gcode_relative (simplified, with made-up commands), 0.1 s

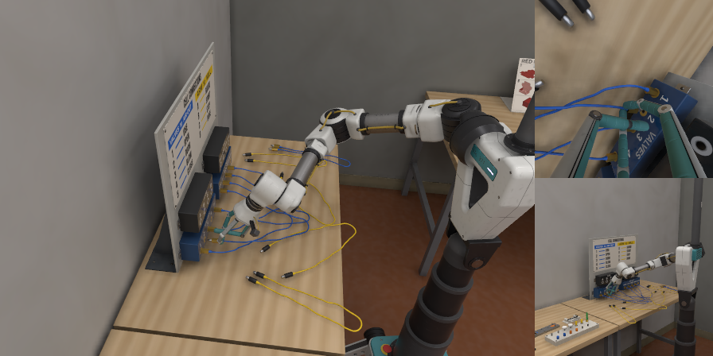R 716 -174 49, 49 -11 -87, 84 -20 50, 24, tips 0 41 169, 6 1 198, -7 2 198. Base. Camera 663 789 1052, -7 -79 -61, -100 7 3

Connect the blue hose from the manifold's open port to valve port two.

G91 G1 X2.1 Y-1.1 Z0.0 A0.0 B0.0 C0.0 S43.9
